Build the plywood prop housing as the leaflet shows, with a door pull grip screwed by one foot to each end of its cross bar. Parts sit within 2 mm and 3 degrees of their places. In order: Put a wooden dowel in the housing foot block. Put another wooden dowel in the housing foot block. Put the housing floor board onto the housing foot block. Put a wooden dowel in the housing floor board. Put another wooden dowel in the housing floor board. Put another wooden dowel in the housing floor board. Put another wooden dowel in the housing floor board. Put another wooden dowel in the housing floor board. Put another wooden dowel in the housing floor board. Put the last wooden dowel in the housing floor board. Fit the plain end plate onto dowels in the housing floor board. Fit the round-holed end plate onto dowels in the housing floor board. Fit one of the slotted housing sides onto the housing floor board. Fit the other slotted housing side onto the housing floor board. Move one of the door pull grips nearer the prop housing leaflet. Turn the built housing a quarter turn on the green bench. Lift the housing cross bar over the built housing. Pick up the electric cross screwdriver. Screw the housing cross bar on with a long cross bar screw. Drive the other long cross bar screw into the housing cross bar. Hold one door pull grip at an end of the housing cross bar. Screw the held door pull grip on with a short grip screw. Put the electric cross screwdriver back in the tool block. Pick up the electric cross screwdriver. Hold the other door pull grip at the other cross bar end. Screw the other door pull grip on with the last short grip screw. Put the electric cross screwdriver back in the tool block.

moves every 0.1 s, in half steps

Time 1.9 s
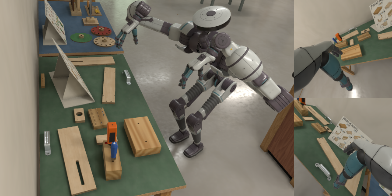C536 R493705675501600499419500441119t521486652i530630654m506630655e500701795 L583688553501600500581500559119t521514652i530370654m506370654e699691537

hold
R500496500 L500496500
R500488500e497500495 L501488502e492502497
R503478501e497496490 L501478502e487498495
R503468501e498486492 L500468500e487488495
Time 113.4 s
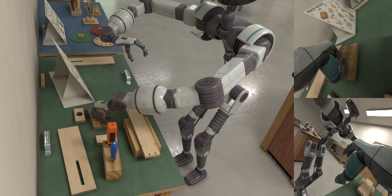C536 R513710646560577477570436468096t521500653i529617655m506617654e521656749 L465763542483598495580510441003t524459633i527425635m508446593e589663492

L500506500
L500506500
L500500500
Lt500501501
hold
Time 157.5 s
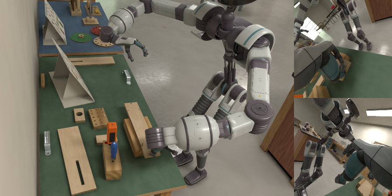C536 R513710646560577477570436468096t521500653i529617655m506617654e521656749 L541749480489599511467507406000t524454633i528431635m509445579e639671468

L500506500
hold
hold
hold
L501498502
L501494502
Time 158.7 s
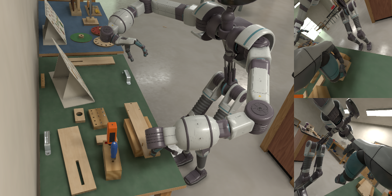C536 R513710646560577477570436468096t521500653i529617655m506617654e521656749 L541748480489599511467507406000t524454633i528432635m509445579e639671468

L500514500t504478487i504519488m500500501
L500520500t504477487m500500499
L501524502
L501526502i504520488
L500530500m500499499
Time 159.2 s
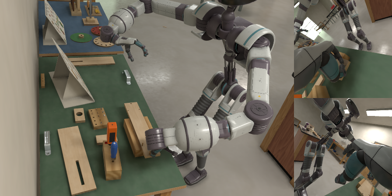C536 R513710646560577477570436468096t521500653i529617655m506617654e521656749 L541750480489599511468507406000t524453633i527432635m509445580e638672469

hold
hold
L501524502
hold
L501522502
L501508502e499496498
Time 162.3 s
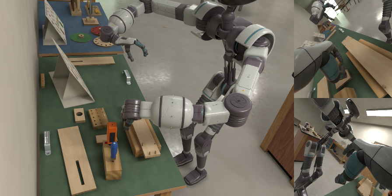C536 R513710646560577477570436468096t521500653i529617655m506617654e521656749 L500739514486599506514508401004t524459633i527424635m509446592e617670476

L417514573502464504500e458510523
L417510571502464504500e455506526
L417510571502464504500e451504528
L415510572502466504500e449502531
L415510572501466502500e446498535
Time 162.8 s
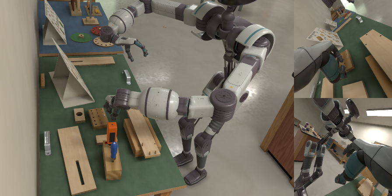C536 R513710646560577477570436468096t521500653i529617655m506617654e521656749 L478742532484599503543510410004t524459633i527424635m509446592e604671483

L415510572501466502500e441494539
L417512571500468504500e438490543
L417514571500472504500
L419524568499478503500
L426536562499484503500
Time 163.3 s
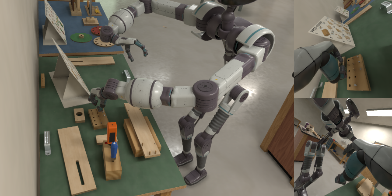C536 R513710646560577477570436468096t521500653i529617655m506617654e521656749 L459745548484599500562510422004t524459633i527424635m509446592e587670496

L449550542e458524551
L477556518e480528532
L494546501e495524513
L501530497
L502516499
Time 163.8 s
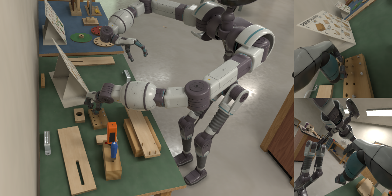C536 R513710646560577477570436468096t521500653i529617655m506617654e521656749 L452756554483599499565510424004t524459633i527424635m509446592e581676505

L500508500
hold
hold
hold
hold
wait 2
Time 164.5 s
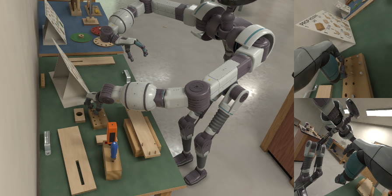C536 R513710646560577477570436468096t521500653i529617655m506617654e521656749 L452757554483598499565510424004t524459633i527424635m509446592e581677505

L500512500
L500524500
L501528502
L500522500
L500514500
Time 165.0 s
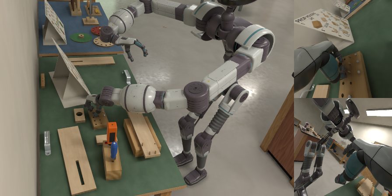C536 R513710646560577477570436468096t521500653i529617655m506617654e521656749 L452762554483598499565510424004t524459633i527424635m509446592e581680506

L500508500
hold
Lt500498500i500502500
Lt500495500i500505500
hold
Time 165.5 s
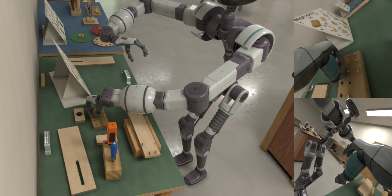C536 R513710646560577477570436468096t521500653i529617655m506617654e521656749 L452763554483598499565510424002t524458633i527426635m509446592e581681507

Li501505500
Lt501497500i501505500
Lt500501500i500502500
Lt501500499i500501499
Lt500497498i500502498m500500497
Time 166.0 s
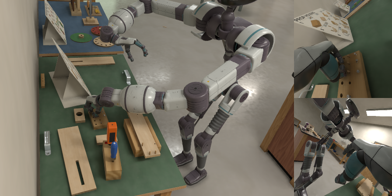C536 R513710646560577477570436468096t521500653i529617655m506617654e521656749 L452763554483598499565510424000t524456634i527430636m509446592e581681506

Lt501495497i501504497m500501496
hold
Lt501495498i501504498m500500496
Lm500500496
Lm500500496
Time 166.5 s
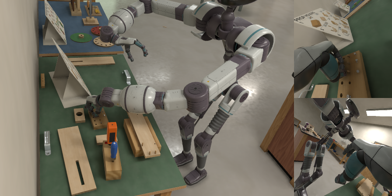C536 R513710646560577477570436468096t521500653i529617655m506617654e521656749 L452763554483598499565510424000t524454632i528431634m509446587e581681506

Lm500500496
Li500504499m500500496
hold
L500498500m500500497
L500488500
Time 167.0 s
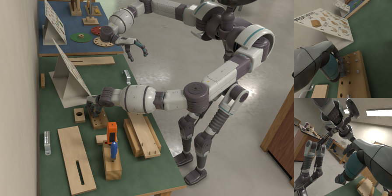C536 R513710646560577477570436468096t521500653i529617655m506617654e521656749 L452763554483598499565510424000t524454633i527431635m509446581e581681506

L500474500t501495498i501505498m500499498
L500462500e501472488
L503454501e502468486
L516440506502502499500e510460475
L535432512501506497500e522454463
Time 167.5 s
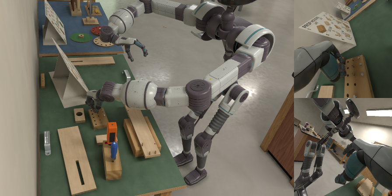C536 R513710646560577477570436468096t521500653i529617655m506617654e521656749 L453753555483598499564510424000t524454633i527431635m509445579e582674503

L566446522499508498500e537456449
L591470532499508498500e550464443
L604482537499508498500e556468442
L604482537499508498500e555466447
L604478537501508497500e553464453
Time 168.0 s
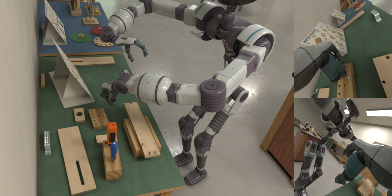C536 R513710646560577477570436468096t521500653i529617655m506617654e521656749 L475743562483598498559509420000t524454633i527431635m509445579e594663489

L604472537501508497500e551464458
L602464537501508497500e548464461
L600468536499508498500e545466465
L591484532498510496500e536480474
L577508527500510496500e528498484
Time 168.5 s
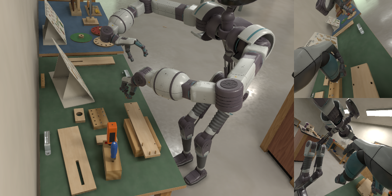C536 R513710646560577477570436468096t521500653i529617655m506617654e521656749 L501736571483598498554508416000t524454633i527431635m509445579e606654479

L546536518e514516493
L517552507
L503550501
L497530499
L498514501500502500500
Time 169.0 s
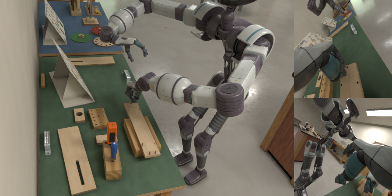C536 R513710646560577477570436468096t521500653i529617655m506617654e521656749 L507745573485599500552508415000t524454633i527431635m509445579e608659479

L501508502
L500502500
hold
hold
hold
L500500500498500501500
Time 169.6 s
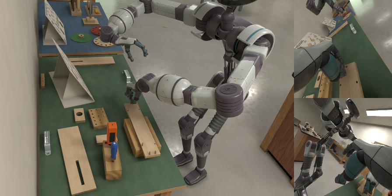C536 R513710646560577477570436468096t521500653i529617655m506617654e521656749 L507747573485599500551508414000t524454633i527431635m509445579e607660479

L503500501497500504500
hold
L500500500499500503500
L500500500498500505500
L500500500
